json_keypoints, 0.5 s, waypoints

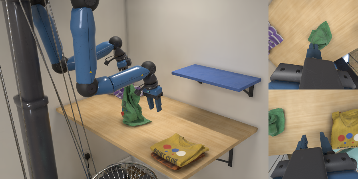R 414 -268 180, 20 0 -98, 6 -100 2, 40. L 472 6 268, 29 -9 -95, -74 -65 -17, 2. Base. Camera -615 -1298 815, 61 71 -34, 75 -66 -4
{"right": {"points": [390.7, -267.8, 297.4, 412.5, -238.2, 179.3, 416.3, -298.0, 180.2]}, "left": {"points": [437.3, 16.9, 382.1, 464.0, -0.9, 266.0, 480.5, 13.5, 269.7]}, "base": [0.0, 0.0, 0.000]}

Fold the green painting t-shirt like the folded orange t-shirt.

{"right": {"points": [400.3, -262.7, 295.0, 418.4, -233.1, 176.2, 420.9, -293.1, 176.8]}, "left": {"points": [440.9, 68.8, 313.4, 456.5, 57.9, 194.4, 469.4, 76.7, 196.5]}, "base": [0.0, 0.0, 0.001]}
